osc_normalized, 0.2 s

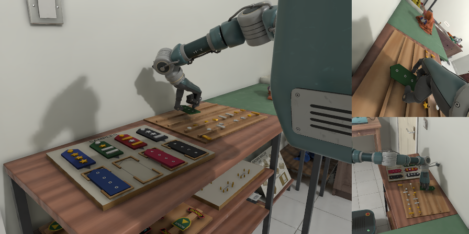R 653 -302 889, 0 -1 -100, -20 -98 0, 25, tips 17 19 107, 17 75 108, 6 44 63, -10 41 57, -22 41 51. Base. Camera -37 399 1175, 70 -65 -30, -68 -73 -1

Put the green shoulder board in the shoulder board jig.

[-0.095, 0.173, 0.061, 0.011, -0.003, 0.021, 0.78, 0.000, 0.000, 0.000, 0.000, 0.000, 0.000, 0.000, 0.006, -0.003, 0.001, 0.005, -0.006, 0.000, 0.000, 0.000, 0.000, 0.000, 0.000]
